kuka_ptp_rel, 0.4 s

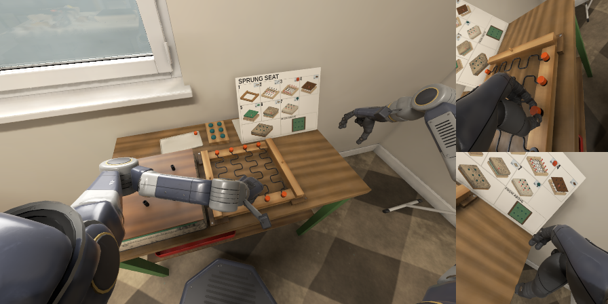R joints 48 80 -67 53 84 -68 -26, 654 -354 171, 0 0 -100, 90 43 0, 72, tips 15 3 125, 23 90 126, 6 91 126, -10 40 66, -21 39 60. L joints 30 57 -102 118 23 -77 61, 365 -16 48, 0 0 -100, -85 52 0, 4, tips 15 -33 124, 16 -60 125, 6 -44 65, -10 -41 57, -21 -41 52. Torso joints 513. Base. Head 11 50. Camera 109 14 610, 63 13 -77, 19 -98 0

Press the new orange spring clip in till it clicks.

R: GRIP(72.7)
L: PTP_REL {A1 -0.20, A2 0.34, A3 0.78, A4 0.51, A5 0.67, A6 -0.72, A7 -0.14}
L: GRIP(0.0)
L: SET_middle({middle_x 0.0, middle_y -1.0, middle_z -0.7})
L: SET_ring({ring_x -0.8, ring_y -2.4, ring_z -1.3})
L: SET_little({little_x 0.1, little_y -0.9, little_z -1.3})
